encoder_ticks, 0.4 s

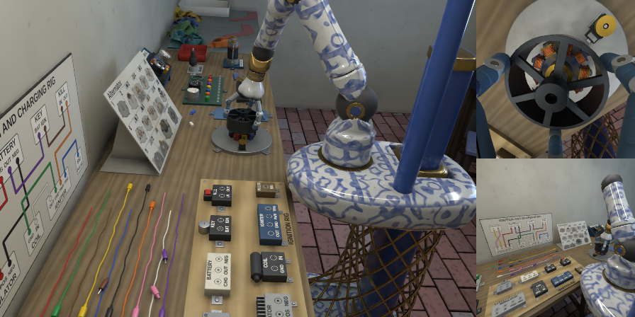R joints 16 30 -41 121 49 38 78, 353 -299 96, 20 -1 -98, -96 -18 -19, 110, tips 0 -64 147, 55 30 147, -54 31 147. Torso joints 583. Base. Camera 414 1062 743, -3 -86 -52, -100 0 5
2228,2386,1579,3430,2606,2482,2931,110,0,-64,147,55,30,147,-54,31,147,583,0,0,2048

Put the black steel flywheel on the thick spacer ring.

2239,2396,1592,3434,2624,2469,2914,95,0,-38,146,19,7,141,-19,9,142,583,0,0,2048
